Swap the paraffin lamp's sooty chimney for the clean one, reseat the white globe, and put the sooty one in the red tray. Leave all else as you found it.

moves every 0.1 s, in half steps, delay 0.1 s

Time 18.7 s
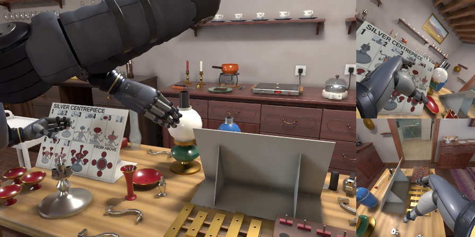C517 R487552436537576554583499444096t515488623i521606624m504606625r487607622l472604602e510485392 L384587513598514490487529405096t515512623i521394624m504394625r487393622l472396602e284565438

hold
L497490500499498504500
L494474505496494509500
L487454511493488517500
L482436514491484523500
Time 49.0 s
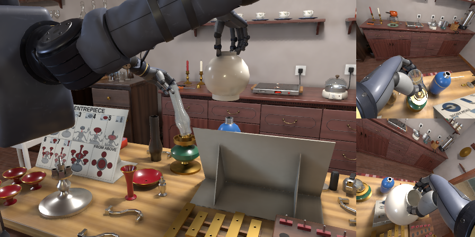C517 R539514479497600506577499563049t515512624i521576625m504577625r488569621l472573609e534478385 L495556535566573481471501404033t516477624i521429625m504428626r488434622l472432610e380542531

L500508503499500502500
L498506503
L494504505
Rt500527495m500489498r500499500 L491504506
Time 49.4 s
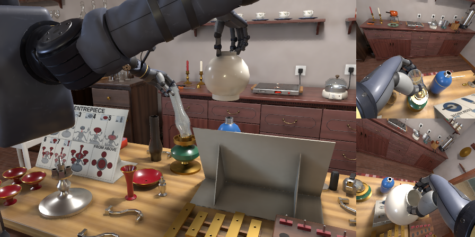C517 R539514479497600506577499563049t515512624i521576625m504577625r488569621l472573609e534478385 L494557535565573481471501404033t516477624i521429625m504428626r488434622l472432610e379543531

L490504507
L494504505
L499504504502500501500
L509504501502500504500
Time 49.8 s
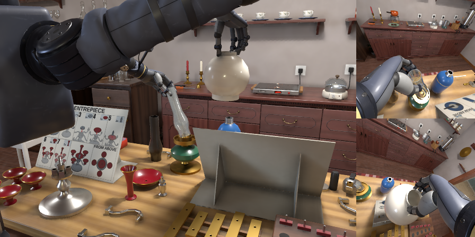C517 R539514479497600506577499563049t515513624i521576625m503577626r488570621l472573609e534478385 L492558535565573481471501404033t516477624i521429625m504428626r488434622l472432610e377543531

L517504497501500508500
L526502494502500514500t500489498m501505498
L538500493506500519500
L547500490506500522500e557468500
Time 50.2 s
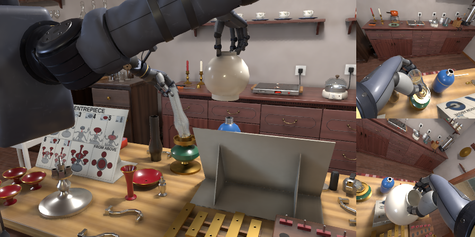C517 R538514479497600506577499563049t515513624i521576625m503577626r488570621l472573609e534478385 L495558534560578482471501404033t516477624i521429625m504428625r488434622l472432610e385540531

L553504489507500525500e565464496
L544506490506500519500e552472493
L525504496503500510500
L506502502
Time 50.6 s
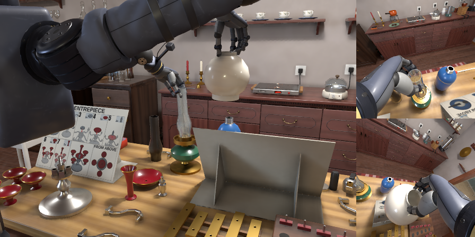C517 R539514479497600506577499563049t515513624i521576625m503577626r488570621l472573609e534478385 L504558532547587486470501404034t515477624i521430625m504428625r488434622l472432610e398535529

hold
hold
hold
hold
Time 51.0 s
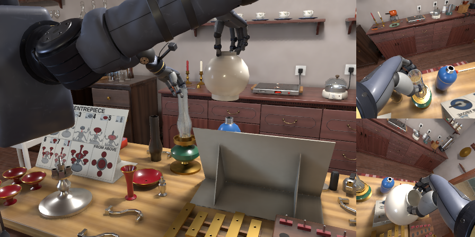C517 R538514479497600506577499563049t515513624i521576625m503577626r488570621l472573609e534478385 L504558532547587486471501404034t515477624i521430625m504428625r488434622l472432610e397535529

L507502500
hold
hold
hold
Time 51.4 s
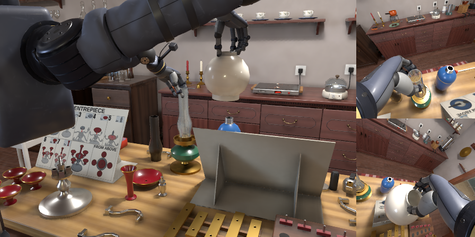C517 R539514479497600506577499563049t515513624i521576625m503577626r488570621l472573609e534478385 L504558532547587486471501404034t515477624i521430625m504428625r488434622l472432610e398535528

L512508501502500504500
L520514497501500508500
L517518497
L510518500500500503500t500492499i500504499m500504499
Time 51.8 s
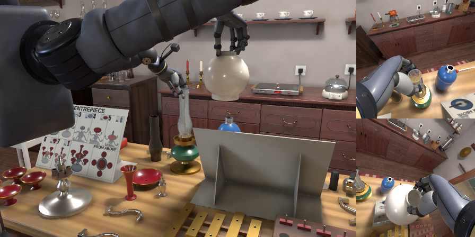C517 R539514479497600506577499563049t515513624i521576625m503577626r488570621l472573609e534478385 L506560531544589487471500404034t515477624i521430625m504428625r488434622l472432610e401535527

Lt500497500i500501500m500501500
Lt500501500i500499500m500499500r500499500l500499500
Lt500502500i500498500m500498500r500497500l500497500
Lt500503500i500497500m500497500r500496500l500496500
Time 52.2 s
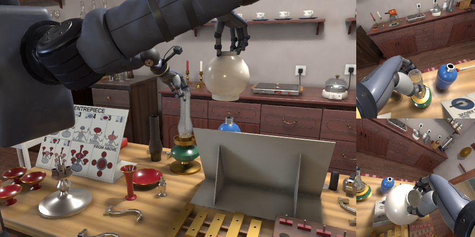C517 R538514479497600506577499563049t515513624i521576625m503577626r488570621l472573609e534478385 L506561531544589487471501404036t515479625i521428625m504426625r488434622l472431610e401535527

Rt502527495m501489497r500498500 Lt500504500i500496500m500496500r500495500l500495500
Lt500507500i500493500m500493500r500489500l500488500
Li500494500m500495500r500489500l501490500
L502504504m500498500l500493499
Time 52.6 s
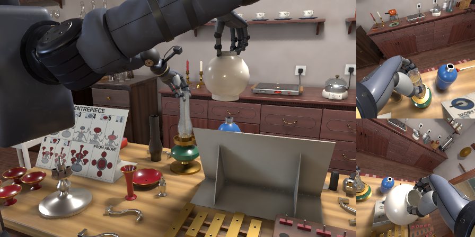C517 R539514479497600506577499563049t515513624i521576625m504577626r488569622l472573609e534478385 L507561531544589487471501404047t515484625i521423625m504421625r488425622l472421610e401535527

Rr501500500 Li500498500
L503500502t500503500i500497500m500498500r500497500l500497500
L505482504
L504458505t500503500i500497500m500497500r500497500l500497500
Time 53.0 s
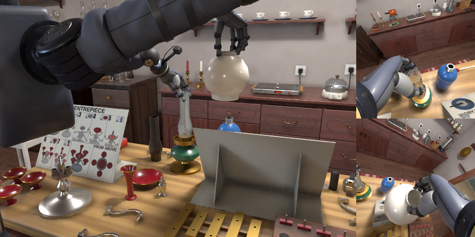C517 R539514479497600506577499563049t515513624i521576625m504577626r488570622l472573609e534478385 L506561531544589487471501404054t515488625i521419625m504419625r488418622l472416609e401535527

Rr500498499 L497434508500502500500t500504500i500496500m500496500r500495500l501498500
R500498507 L484424515t500504500i500496500r500496500e478454524
R490498520 L454448536500506503500e444464533
R478500541 L428482554500510503500m500499500l500498500e411484537
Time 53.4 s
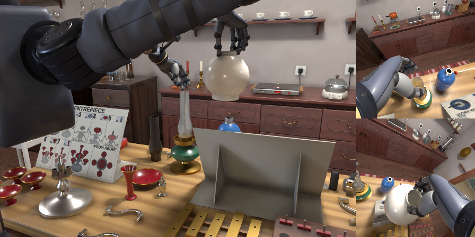C517 R539514479497600506577499563049t515512624i521576625m504577625r488570621l472573609e534478386 L504546533544589487470501405062t515492625i521414625m504415625r488414622l473413609e398528531

R463500565 L413502568499512504500
R452498583501500498500 L412504570498512503500
R447500590 L413506568499510502500
R447500590501502498500e471464563 L414506564500510503500
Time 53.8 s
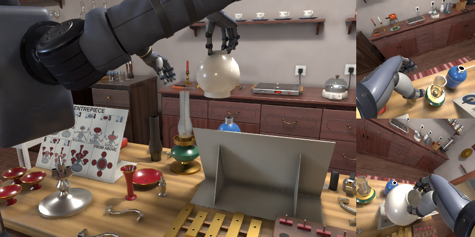C517 R530514493497600506577498563049t515512624i521576625m504577625r488570621l472573609e531474402 L485546546540590484462500408064t515493625i521414625m504414625r488413622l473411609e378528536

R450498589e466464564 L415510562500512503500
R447498590e463470565 L419518560500510503500
R446498592e460476565 L431546554500508503500
R447498593501500498500e454478563 L449574542500506503500
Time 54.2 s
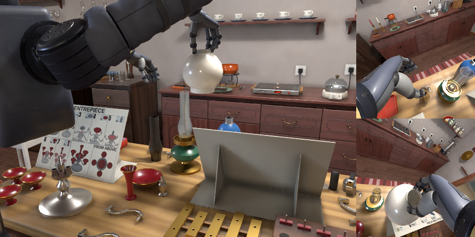C517 R518514511498600506578498563049t515512624i521576625m504577625r488569621l472573609e522471421 L466549558537591482455501411064t515493625i521414625m504414625r488413622l473411609e361529536

R450500589e452482559 L473594527499504502500
R455500581e453484550 L491596513
R467500562e464482533 L501578506
R478500543 L503552502
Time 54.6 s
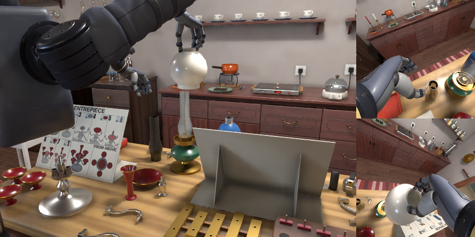C517 R507514529499600506578497563049t515512624i521576625m504577625r488569621l472573609e512472437 L460568563536591480453500412064t515493625i521414625m504414625r488413622l473411609e356536533

R490498525 L503526502
L502512501
hold
hold
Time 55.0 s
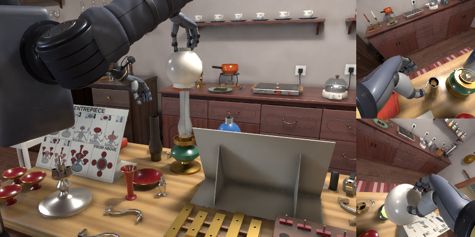C517 R505513533499600507578497563049t515512624i521576625m504577625r488569621l472573609e510472440 L460572562536591481453500412064t515493625i521414625m504414625r488413622l473411609e356537533

hold
hold
R501500506 L502502507
R501500506 L500502507
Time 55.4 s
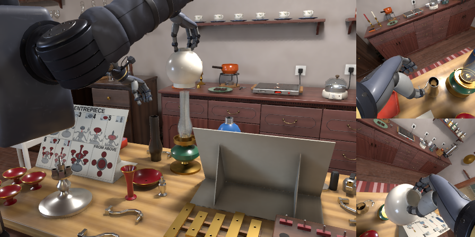C517 R505513533499600507578496563049t515512624i521576625m504577625r488569621l472573609e510472439 L460572562536591481453500412064t515493625i521414625m504414625r488413622l473411609e356537533

hold
hold
hold
R501524506
R501550506497500500500
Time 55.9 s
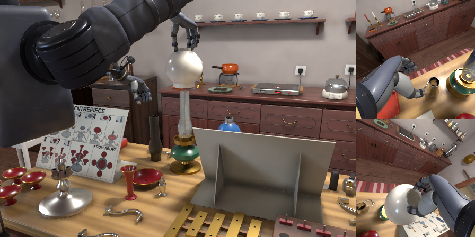C517 R505514533499600507578496563049t515512624i521576625m504577625r488569621l472573609e510473440 L460572563536591481453500412064t515493625i521414625m504414625r488413622l473411609e356537533

R502580507 L504504505
R502598507497500500500
R502610504
R502610504497500500500
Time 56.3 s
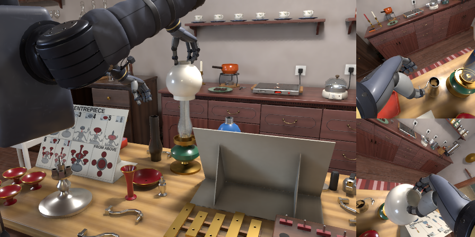C517 R505532533499600505578498563049t515512624i521576625m504577625r488569621l472573609e513481441 L460572563536591481453500412064t515493625i521414625m504414625r488413622l473411609e356537533

R502610504
R499608504
R498594503504500495500
R494576498507500490500
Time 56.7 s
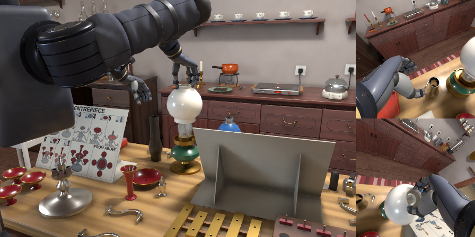C517 R505555533499600504578498563049t515512624i521576625m504577625r488569621l472573609e514491444 L460572563536591481453500412064t515493625i521414625m504414625r488413622l473411609e356537533

R491558496510500490500
R491544496510500490500
R494526498
hold
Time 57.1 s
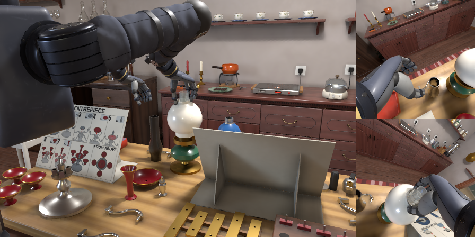C517 R503566531507599511577488563049t515512624i521576625m504577625r488569621l472573609e514495445 L460572563536591481453500412064t515493625i521414625m504414625r488413622l473411609e356537533

hold
hold
hold
R504506505
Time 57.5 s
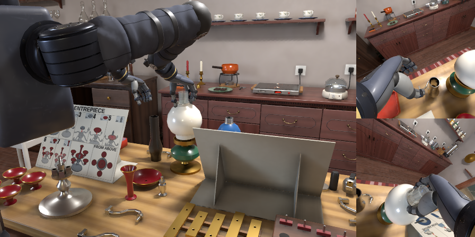C517 R503567531507599511577488562049t515512624i521576625m504577625r488569621l472573609e514495445 L460572563536591481453500412064t515493625i521414625m504414625r488413622l473411609e356537533

R505510504501500498500
R503512502e513496485
R500510503e515502486
R499508502
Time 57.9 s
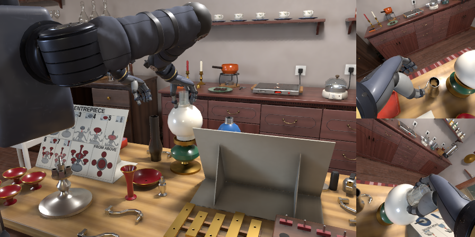C517 R503568531508599512577487562049t515512624i521576625m504577625r488569621l472573609e515498445 L460572563536591481453500412064t515493625i521414625m504414625r488413622l473411609e356537533

R497504500
R494504498
R491502499
R493502500
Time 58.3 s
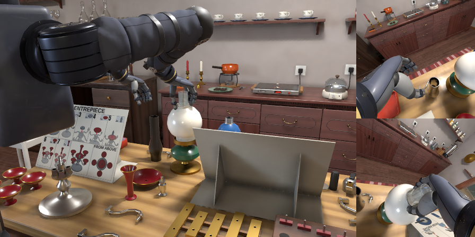C517 R502569530508599512577486562049t515512624i521576625m504577625r488569621l472573609e516498444 L460572563536591481453500412064t515493625i521414625m504414625r488413622l473411609e356537533

R496502499
R499504502497500500500
R502504504496500502500
R502506507496500505500
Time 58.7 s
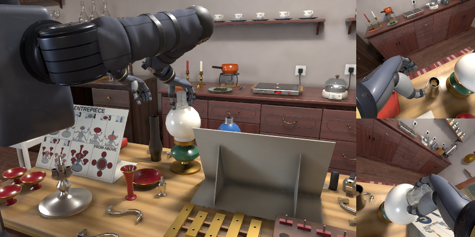C517 R501569529508599511577487563049t515512624i521576625m504577625r488570621l472573609e516498445 L460572563536591481453500412064t515493625i521414625m504414625r488413622l473411609e356537533

R506506509496500505500m501488496r500499500
R507506510495500506500
R511504513494500508500
R515504516493500510500
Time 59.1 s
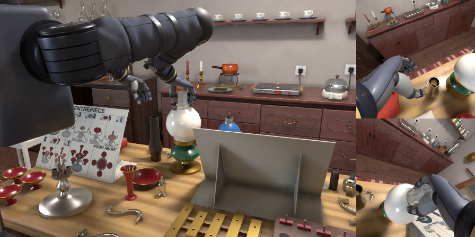C517 R503570530504600509577491563049t515512624i521576625m504577625r488570621l472573609e516499445 L460572563536591481453500412064t515493625i521414625m504414625r488413622l473411609e356537533

R519504519493500510500
R512504514
hold
hold
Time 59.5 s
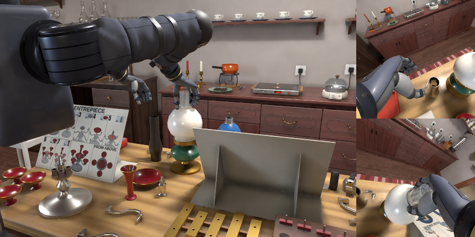C517 R505570532499600505578498563049t515512624i521576625m504577625r488570621l472573609e515500445 L460572563536591481453500412064t515493625i521414625m504414625r488413622l473411609e356537533

hold
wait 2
R504504505
R504504505498500499500
hold
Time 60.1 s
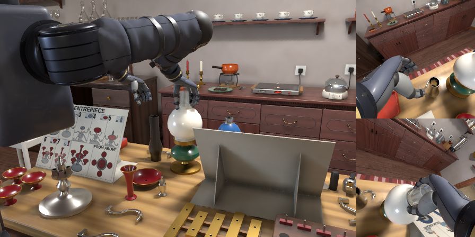C517 R505571532499600505578497563049t515512624i521576625m504577625r488570621l472573609e515500445 L460572563536591481453500412064t515493625i521414625m504414625r488413622l473411609e356537533

hold
hold
R504506505
R504510505
R504510505
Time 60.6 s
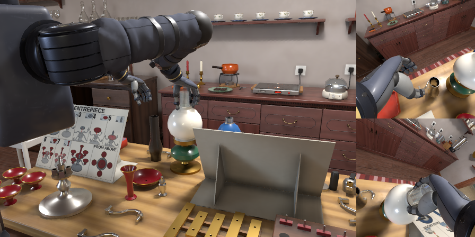C517 R505571532499600505578497563049t515512624i521576625m504577625r488570621l472573609e515501445 L460572563536591481453500412064t515493625i521414625m504414625r488413622l473411609e356537533

R502508507t501521497i499488498m500491498r500499500
Rt500507500i500496500m500497500
Rt500499500i500501500m500501500r500501500l500501500
Rt500498500i500502500m500502500r500503500l500503500
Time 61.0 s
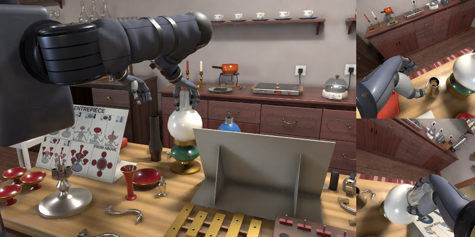C517 R505572533500600505578497563052t515511625i521577626m504578626r488570622l472573609e515501446 L460572563536591481453500412064t515493625i521414625m504414625r488413622l473411609e356537533

Rt500497500i500503500m500503500r500504500l500504500
Rt500497500i500504500m500504500r500505500l500505500
Rt499492500i500511500m500510500r500517500l500517499
Rt499494500r500514500l500515499
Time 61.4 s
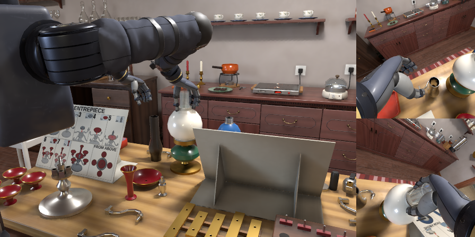C517 R505572532500600505578497563062t515507625i521583626m504583625r488578622l472582610e515501446 L460572563536591481453500412064t515493625i521414625m504414625r488413622l473411609e356537533

Rt500497500i500506500r500512500
hold
R501500506t500499500i500502500m500502500r500504500l500502499
R501484506t500499500
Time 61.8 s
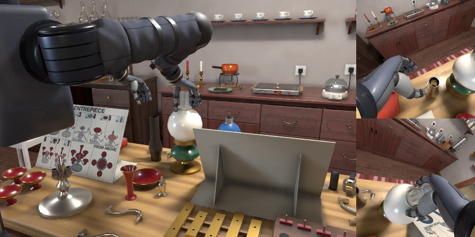C517 R505572532500600505578497563071t515503625i521589626m504590625r488590622l472592608e515501446 L460572563536591481453500412064t515493625i521414625m504414625r488413622l473411609e356537533

R501462506t500497500i500504500m500504500r500505500l500504499
R502434504l500502499
R502416504t500495500i500505500m500505500r500505500l500504499
R505408496500502503500m500504500
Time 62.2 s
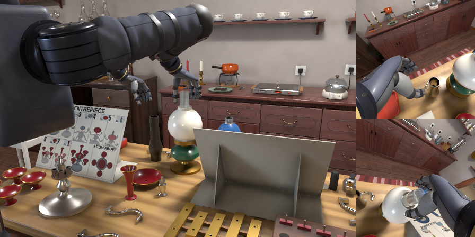C517 R505558532500600505578497563079t515500625i521594626m504594625r488595622l473593608e516494444 L460572563536591481453500412064t515493625i521414625m504414625r488413622l473411609e356537533

R512412484502506504500
R527436456508514506500
R540466428514520508500
R549482412517524510500
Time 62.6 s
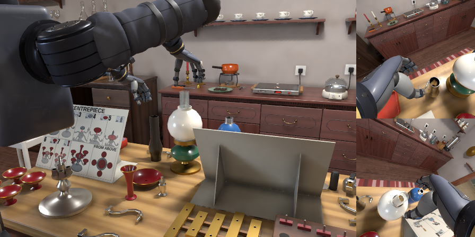C517 R510544523497599512583496555085t515497625i521596626m504597625r488597622l472597606e522486432 L460572563536591481453500412064t515493625i521414625m504414625r488413622l473411609e356537533

R550484408518526513500 L507504500
R547486408518526513500e546476375 L516510495
R546486410517526510500 L528518486
R545488414515524511500 L540526475
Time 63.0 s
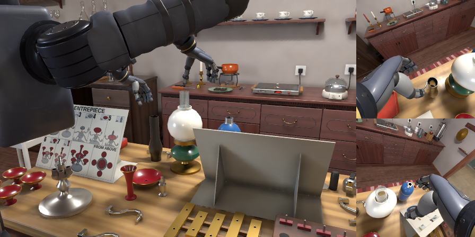C517 R520540503493596527593496538085t515497625i521596626m504597625r488597622l472597606e533484410 L463574561536591481453500412064t515493625i521414625m504414625r488413622l473411609e358538533

R542488422515522511500 L550530469
R534492440511518508500 L546526474e508506499
R524496460508512506500 L533518482
R512500484 L516510495
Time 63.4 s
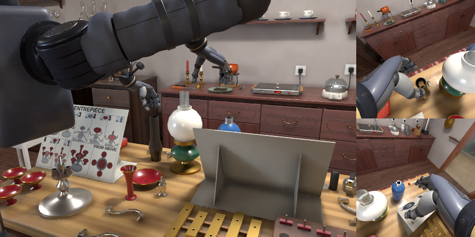C517 R527537489491593537597499525085t515497625i521596626m504597625r488597622l472597606e536487394 L471578554536591481453500412064t515493625i521414625m504414625r488413622l473411609e365541532

R503500500499502502500
hold
hold
L505526504500502500500r500502500l500502500
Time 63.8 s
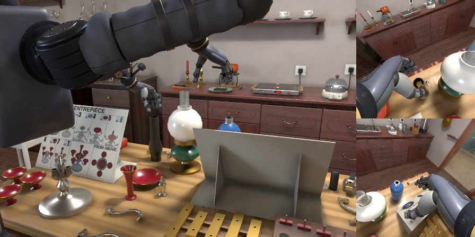C517 R527537488491593537597500524085t515497625i521596626m504597625r488597622l472597606e536487393 L471578554536591481453500412064t515493625i521414625m504414625r488413622l473411609e365541532

L505548504t500495500i500503500m500501500r500504500l500505500
L502560504t500497500m500503500r500503500l500502500
L501560506i500502500m500501500r500503500l500502500
L502552507t501494500i500504500m500503500
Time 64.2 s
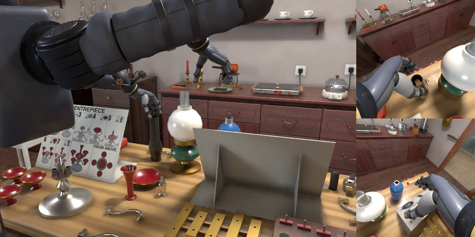C517 R527537488491593536597500524085t515497625i521596626m504597625r488597622l472597606e536487393 L472589554536591481452500412058t515490625i521416625m504416625r488417622l473415609e366546530

L504540505t500499500i500501500m500501500
L503522502t500495500i500503500m500502500
Lt500501500i500501500
R502504504 L502504504
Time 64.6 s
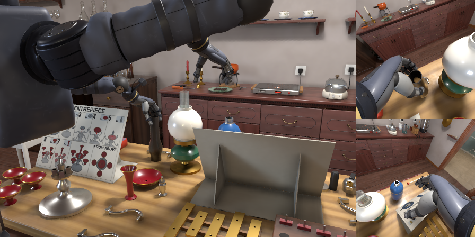C517 R527537488491593536597500524085t515497625i521596626m504597625r488597622l472597606e536487393 L472594554536591481452500412052t515486625i521419625m504418625r488418622l473416610e366548529

Lt500497500i500504500m500504500r500504500l500503500
Lt500489500i500512500m500512500r500512500l500510500
Li500512500m500512500r500512500l500510500
Lt500499500i500501500m500501500r500506500
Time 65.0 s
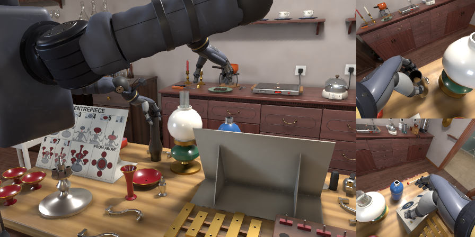C517 R527537488491593536597500524085t515497625i521596626m504597625r488597622l472597606e536487393 L472593554536591481452500412036t515479625i521428626m504427626r488428622l473424610e366548529

Lt500495499i500501500m500500499r500504500l500505500
R502502504 Lt501490498i500503499m500501499
Lt501488497i500507498m500504499l500503500
Lt501490498r500502500l500502500
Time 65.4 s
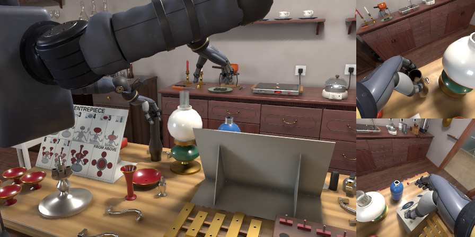C517 R527537488491593536597500524085t515497625i521596626m504597625r488597622l472597606e536487393 L472593554536591481452500412035t515477624i521428625m504426625r488431622l473429610e366548529

Li500508499m500505499r500502500l500502500
Li500507499
hold
L504500505t500490498m500503500
L504482505
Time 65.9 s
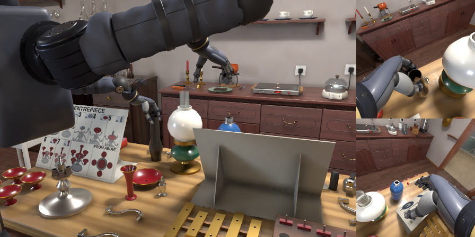C517 R527537488491593536597500524085t515497625i521596626m504597625r488597622l472597606e536487393 L472593554536591481452500412034t515477624i521429625m504427625r488433622l473431610e366547529

L502458504
L493432510500496500500e464462516
L483418517500492500500e457454518
L455436534498482499500e436462510
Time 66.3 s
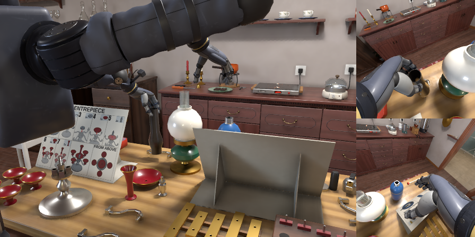C517 R527537488491593536597500524085t515497625i521596626m504597625r488597622l472597606e536487393 L470580556537591482455501411034t515477624i521428625m503427626r488433622l473431610e364541532

L427468549497472500500e420474501
L413492558499466502500e413480494
L411500561500464500500e414480489
L412506560500462500500t501490498m501504499e418480487
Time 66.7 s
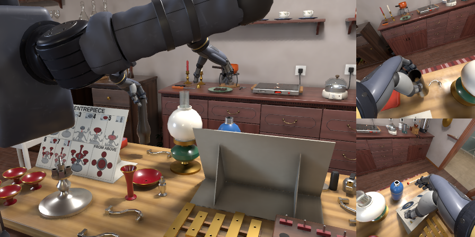C517 R527537488491593536597500524085t515497625i521596626m504597625r488597622l472597606e536486393 L452575567540591491477500403034t515477624i521428625m503427626r488433622l473431610e351538531

L413504558500462500500e419478485
L413506558499462502500
L414504561499462502500
L414506561500462500500
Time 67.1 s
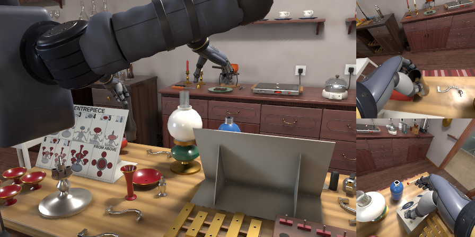C517 R527537488491593536597500524085t515497625i521596626m504597625r488597622l472597606e536487393 L433575579541591502506500400034t515477624i521429625m504427626r488433622l473431610e341536529

L412504560500464500500
L412504560500464500500
L414508561500462500500e443468483
L419520557500464500500
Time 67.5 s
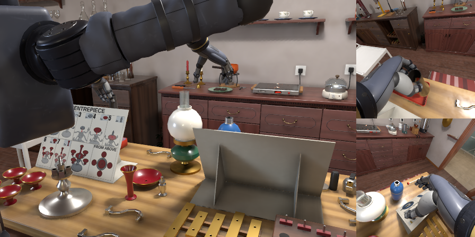C517 R527537488491593536597500524085t515497625i521596626m504597625r488597622l472597606e536487393 L413576591539591513533500406034t515477624i521429625m504427626r488433622l473431610e334534527

L428536551499470502500
L455558534499482502500t502490498m500504498
L484570515502492501500
L499558504
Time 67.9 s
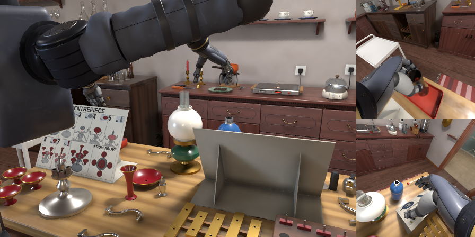C517 R527537488491593536597500524085t515497625i521596626m504597625r488597622l472597606e536487393 L403587598536591519547500411034t515477624i521429625m504427625r488433622l473431610e333536526

L502538504
L502526504
L502520504
L502512504
